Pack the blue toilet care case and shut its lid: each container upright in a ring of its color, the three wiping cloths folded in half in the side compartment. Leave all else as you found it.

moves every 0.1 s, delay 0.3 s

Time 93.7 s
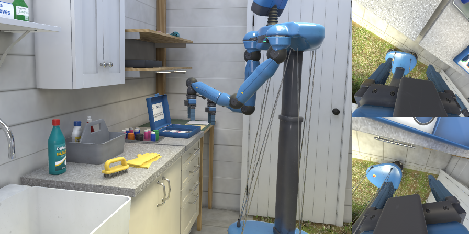C508 R568613963500600500487500599094e626576913 L526590865500600500487500599094e593556830

hold
B501497498
B505490493
B511481486
B516472478
B519463472
B523455467
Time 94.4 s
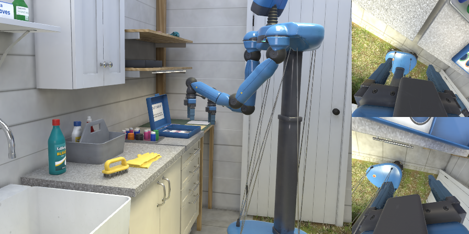C508 R568612967500600501490499599094e625576917 L524589871500600501490499599094e589556835

B526450463
B527446460
B528443458
B529442456
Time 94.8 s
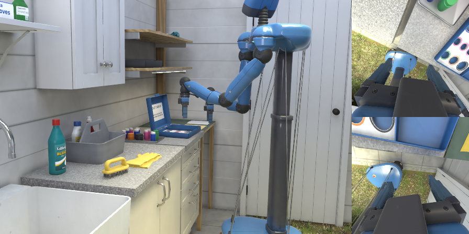C508 R567612995500600500500500600094e619576938 L513590903500600500500500600094e575556860

B528443457
B527445459
B526449462
B523455466
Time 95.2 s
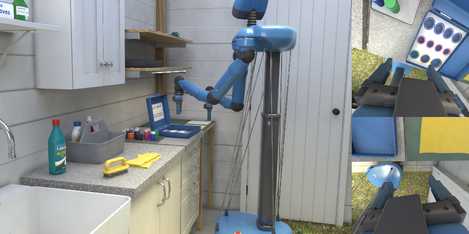C508 R570613999500600500513500599094e614576966 L505590946500600500513500599094e561556895

B519463471
B516470477
B512479484
B506489491
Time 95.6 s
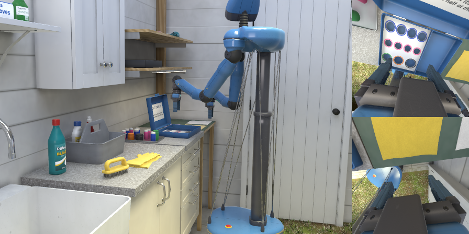C508 R577613999500600500523500597094e614576990 L503590982500600499524501597094e553556924

hold
hold
hold
hold
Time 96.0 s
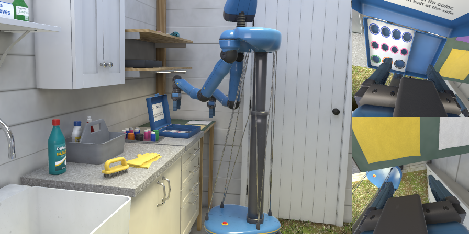C508 R579613999500600500527500596094e614576996 L503590992500600499527501596094e551556933

hold
hold
R496498502500500502500 L496500492500500502500
R492494502501500504500 L492499480501500505500
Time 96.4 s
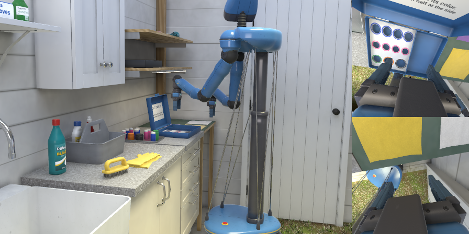C508 R579612999500600500527500596094e614576996 L503590991500600500527500596094e551556932

R489491502502500506500 L489499471502500507500
R487490502502500507500 L486498467502500508500
R485489503502500507500 L484499464502500508500
R484489505502500508500 L484499464502500508500
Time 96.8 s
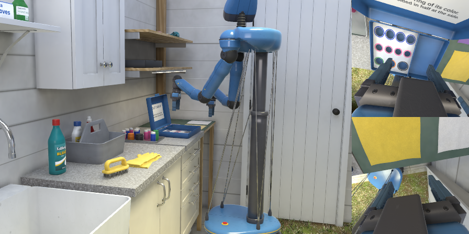C508 R576611999495600502526500596094e614576997 L500590984493600502527500596094e553560927

R484489506502500508500 L484498464501500508500
R484489506501500508500 L485497463501500507500
R483487505501500507500 L486496462501500505500
R483486505502500506500 L486496461501500505500
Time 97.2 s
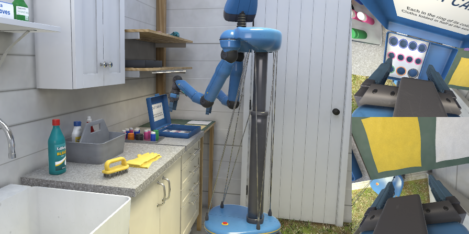C508 R569606999483598505527500596094e613576998 L492589968481598505527500596094e556566916

R483486504502500506500 L485496461501500505500
R483485504501500505500 L486496462501500504500
R482484506501500505500 L486495463501500504500
R482484506501500505500 L486495463500499505500
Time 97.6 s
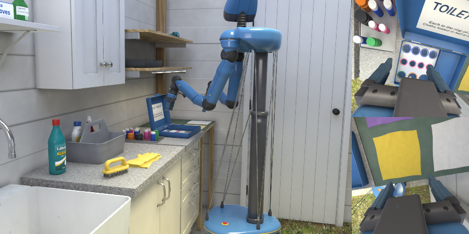C508 R562600999474596507527500596094e611576999 L485587951474596508527500596094e559570907

R483484506501500504500 L486495463500499505500
R482484505501500504500 L486496462501500504500
R482484505501500505500 L486495462501500505500
R483484505501500505500 L486495462501500505500
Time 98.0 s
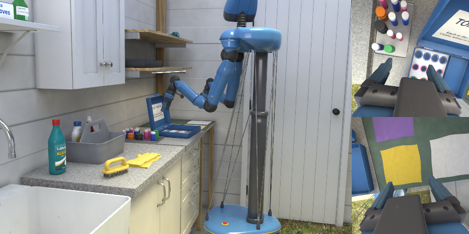C508 R554593999467594509527500596094e608575999 L479585934467594509527500596094e560571901

R484485505501500504500 L488496465501500504500
R486487505501500503500 L489496469500500504500
R489489504501500503500 L491497477500500503500
R492493503 L493497484500499502500
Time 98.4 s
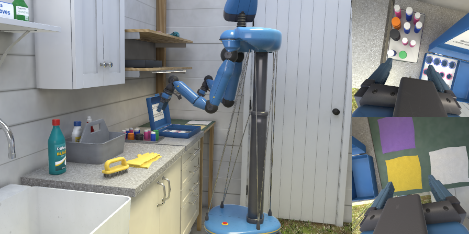C508 R546586999461591510527500596094e605574999 L472583918461592511527500596094e560572895

R496496502500500501500 L497498491
R499498500500500501500
hold
R501500500
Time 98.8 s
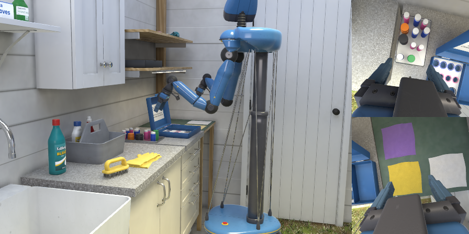C508 R542583999459590511527500596094e603573999 L469582910458590511526500596094e560572893

hold
hold
R500502500 L500502500
R500507500e500507500 L500507500e500507500
R500514500e500515500 L500514500e500515500
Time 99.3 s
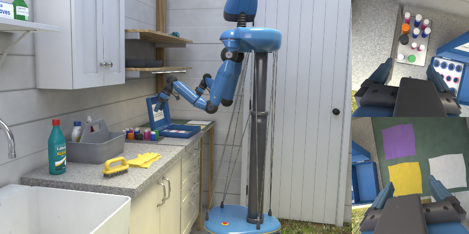C508 R543583999458590511527500596094e603573999 L469582910458590511526501596094e560572893

R500520500e500520499 L500520500e501520500
R500525500e501521498 L500525500e503521499
R500523500e501521499 L500523500e502521499
R500520500e500520500 L500521500e501520500
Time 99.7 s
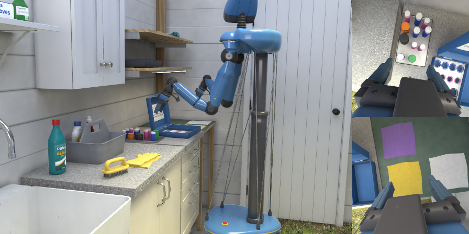C508 R543587999458590511527500596094e603578999 L469587910458590511526501596094e560578893

R500519500e500520500 L500519500e500520500
R500520500e500520500 L500520500e500520500
R500519500e500520500 L500519500e500520500
R500519500e500520500 L500519500e500520500
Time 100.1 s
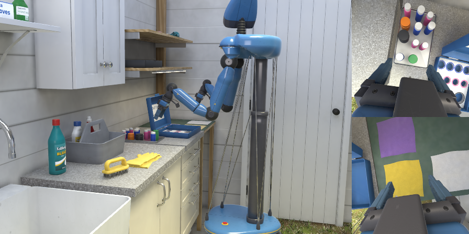C508 R542598999458590511527500596094e603588999 L469597910458590511526501596094e561587892

R500519500e500520500 L500519500e500520500
R501516500e499519501 L500516500e499519500
R501509500e498516503 L501509500e497516500
hold
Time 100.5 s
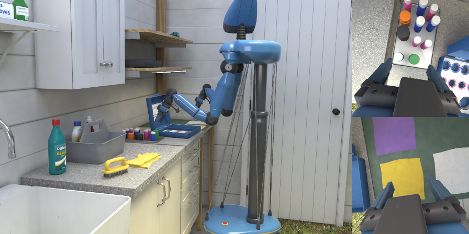C508 R542607999458590511527500596094e603596999 L469606910458590511526501596094e561596892

hold
hold
hold
hold
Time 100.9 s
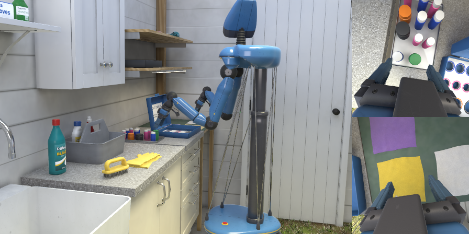C508 R542610999458590511527500596094e603600999 L469609910458590511526501596094e560600893

L497501498500500500460
L495501496500500500460
L494501494500500500460
L493501492
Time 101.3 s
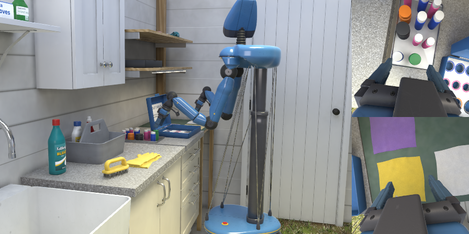C508 R543610999458590511527500596094e603600999 L469610910458590511526500596094e560600893

L492501491501500500460
L491501492501500500471
L491501492
L491500492
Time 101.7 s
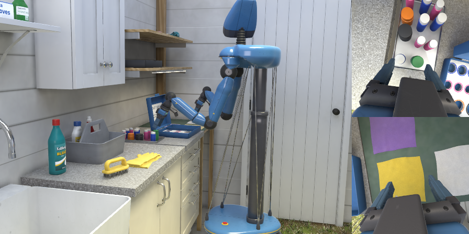C508 R543610999458590511527500596094e603600999 L465610907458590512526500596059e558599892

L492501492
L493501493
L495500495
L496502496500501501500
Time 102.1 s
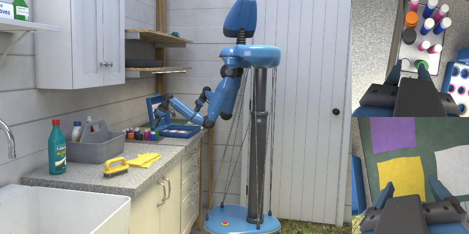C508 R543610999458590511527500596094e603600999 L462611904458590512527499596045e555598891

L498510498
L500518500500500500500
L501520500
L500518500
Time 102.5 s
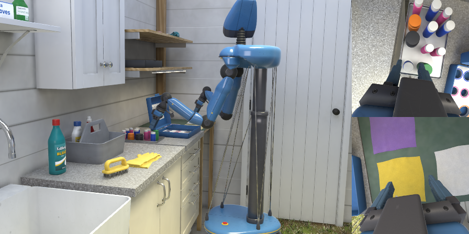C508 R543610999458590511527500596094e603600999 L459612902458590512527500596045e554598890

L500515500
L500511500
L501507500
L501503500
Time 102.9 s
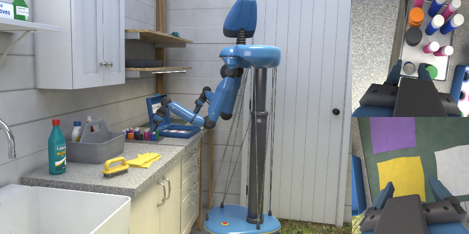C508 R543610999458590511527500596094e603600999 L459620902458590512527500596045e558599890

L500501500
L500500500500500500485
L500500500
hold
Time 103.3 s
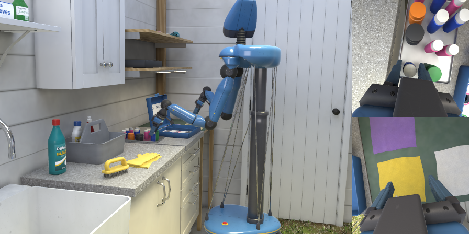C508 R543610999458590511527500596094e603600999 L460623902458590512527500596045e558599890

hold
hold
hold
hold
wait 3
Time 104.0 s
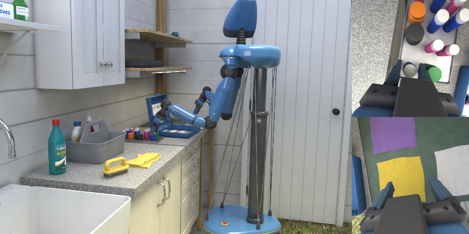C508 R543610999458590511527500596094e603600999 L459623902458590512527500596036e558599890

hold
L500500500500500500494
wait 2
L500490500
L501478500
L502469501
L503465504
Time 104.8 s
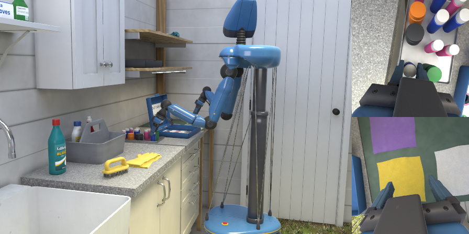C508 R543610999458590511527500596094e603600999 L460621902458590512527500596034e558599890

L507465510
L510468517
R500500500 L512479526
L514489533
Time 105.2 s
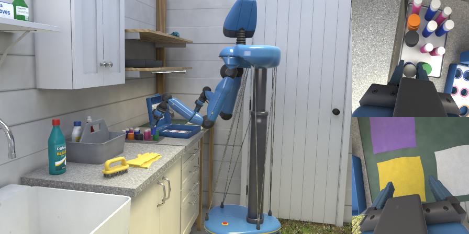C508 R543610999458590511527500596094e603600999 L461607904458590512527500596034e553597891

L515496537
L514499539
L514500540
L514502540
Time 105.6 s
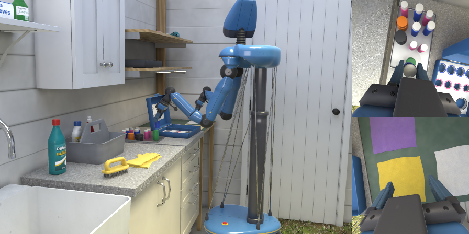C508 R542610999458590511527500596094e603600999 L468601918458590512527500596034e554597896

L512503540
L511504540
L510505541
L510505541
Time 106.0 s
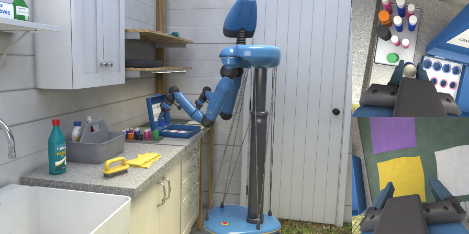C508 R543610999458590511527500596094e603600999 L474602935458590512527500596034e556597902

L511505540
L511504540
L510504541
L510505541
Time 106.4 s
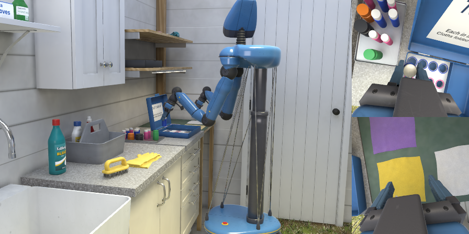C508 R542610999458590511527500596094e603600999 L479604954458590512527500596034e558596909

L509505540500501500500
L508505540500502500500
L507505538
L505505533500503500500
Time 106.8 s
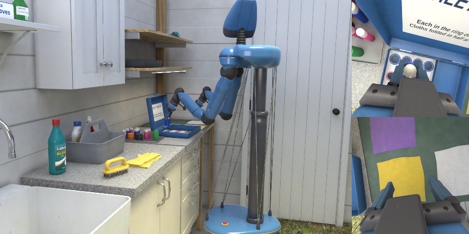C508 R543610999458590511527500596094e603600999 L483607972458590512527500596034e558594917

L504503525
L502503518501502500500
L501509509
L501515502
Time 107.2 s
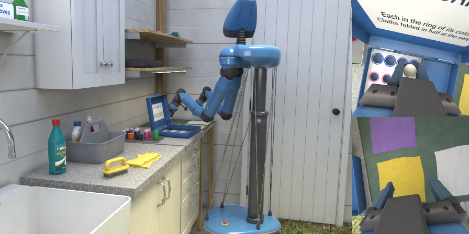C508 R542610999458590511527500596094e603600999 L486609986459590513530501595034e557591924

L501515499
L500511499
L500507500
L500504500
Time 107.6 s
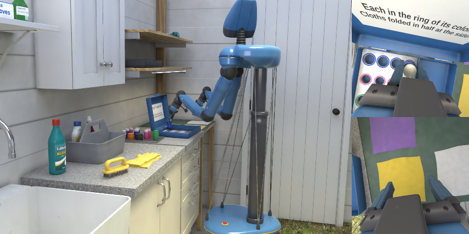C508 R542610999458590511527500596094e603600999 L486615989459590514531500595034e558591924

hold
hold
hold
hold
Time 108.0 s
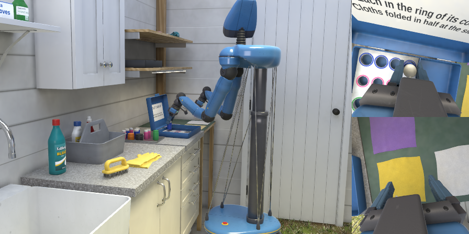C508 R542610999458590511527500596094e603600999 L486617989459590514531500595034e558592923

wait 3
L501500500
L501502501
L501503501
L500504501
L500505501
L500505501
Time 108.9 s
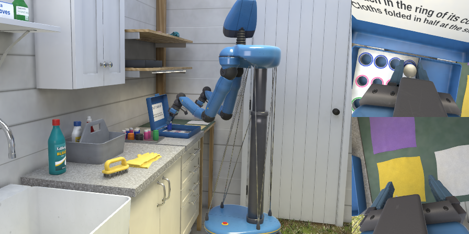C508 R542610999458590511527500596094e603600999 L487618989459590514531500595034e559592923

L501505500
L501505500
L500505500
L500505500
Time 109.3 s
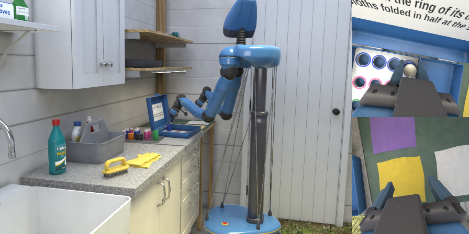C508 R542610999458590511527500596094e603600999 L487620989459590514531500595034e559592923

L500504499
L500504499
L500505500
hold
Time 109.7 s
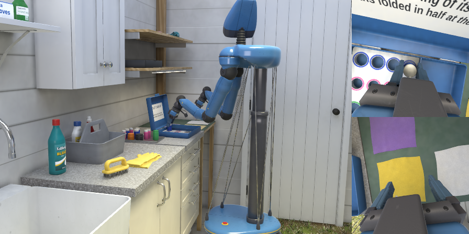C508 R542610999458590511527500596094e603600999 L487622989459590514531500595034e559593922

L500499500
hold
L500500500
hold
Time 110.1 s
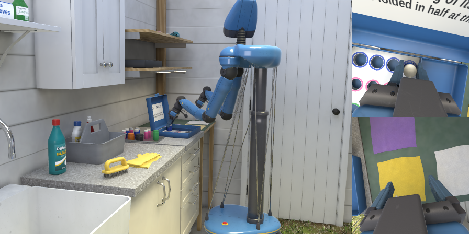C508 R543610999458590511527500596094e603600999 L487623989459590514531500595034e560593922

hold
hold
L500500500500500500510
L500500500500500500506
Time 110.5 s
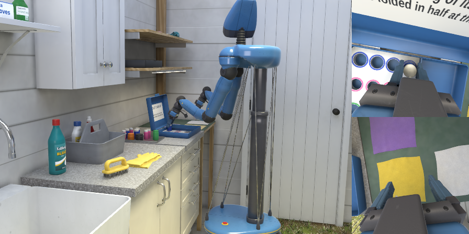C508 R543610999458590511527500596094e603600999 L487623989459590514531500595034e559593922

hold
hold
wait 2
L500497500
L501492500
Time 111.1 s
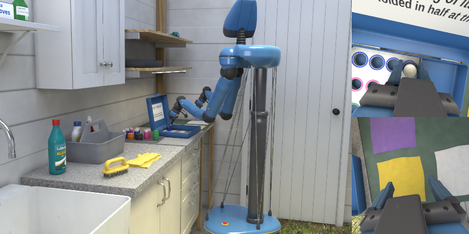C508 R542610999458590511527500596094e603600999 L487623989459590514531500595040e560593922

L501486499
L500481500
L500480499
L499481497
L499485496
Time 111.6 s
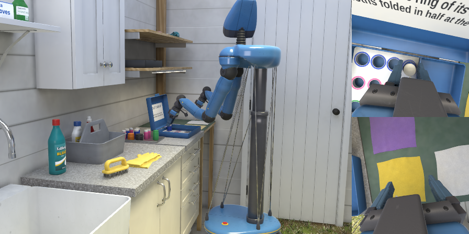C508 R543610999458590511527500596094e603600999 L487619989459590514532500595040e559592923

hold
hold
L500500499
hold
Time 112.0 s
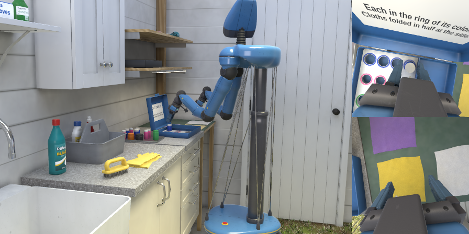C508 R543610999458590511527500596094e603600999 L486611988459590514532500595040e558591924

L499499497500500500510
L496498489
L494498479
L492497472
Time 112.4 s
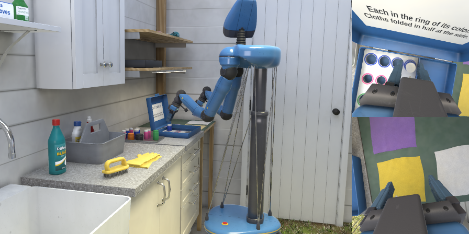C508 R543610999458590511527500596094e603600999 L486611988459590514532500595040e557591924

L490496467
L490497464
L489498463
L489499463499499500500
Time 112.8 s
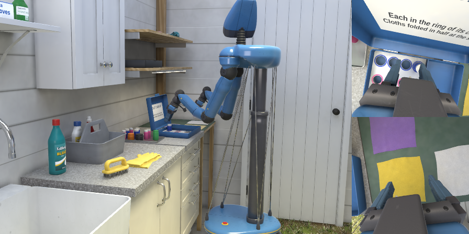C508 R543610999458590511527500596094e603600999 L482610976459590514532500595050e557594918

L489500462
L489500462500499500500
L489500462
L489500462500499500500
